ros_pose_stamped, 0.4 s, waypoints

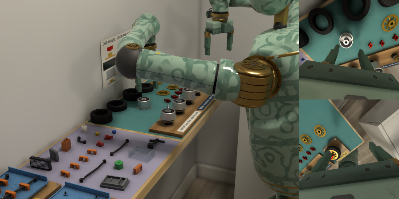R 483 -313 130, 0 0 -100, -32 -95 0, 110. L 545 93 78, -1 -1 -100, -43 -90 1, 55. Camera -272 1196 558, 55 -75 -36, -81 -59 -1
right_pose: {position: {x: 0.4825, y: -0.3132, z: 0.1305}, orientation: {x: 0.987, y: -0.161, z: 0.000, w: 0.000}}
right_gripper: {position: 0.1100}
left_pose: {position: {x: 0.5454, y: 0.0925, z: 0.0775}, orientation: {x: 0.975, y: -0.220, z: -0.004, w: 0.004}}
left_gripper: {position: 0.0548}

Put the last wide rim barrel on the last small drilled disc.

right_pose: {position: {x: 0.4826, y: -0.3132, z: 0.1306}, orientation: {x: 0.987, y: -0.161, z: 0.000, w: 0.000}}
left_pose: {position: {x: 0.5577, y: 0.1003, z: 0.0586}, orientation: {x: 0.976, y: -0.220, z: 0.000, w: 0.002}}
